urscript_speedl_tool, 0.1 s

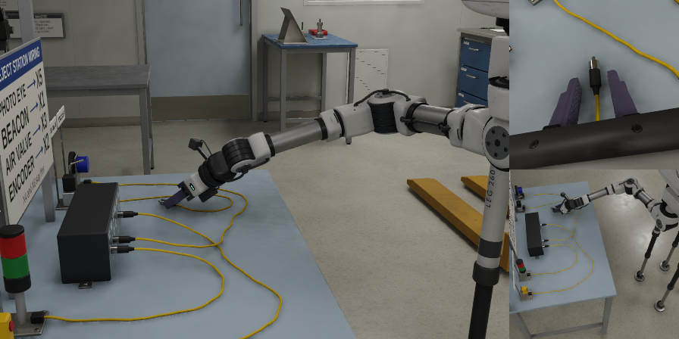R -201 531 1420, -73 61 31, 39 1 92, 34. Base. Camera 549, 0 30 95, 100 0 0

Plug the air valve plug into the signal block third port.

speedl(in_tool([0.028, 0.006, 0.038, -0.18, 0.02, 0.05]), a=5)
rq_move(177)
set_base([0.000, 0.000, 0.00])
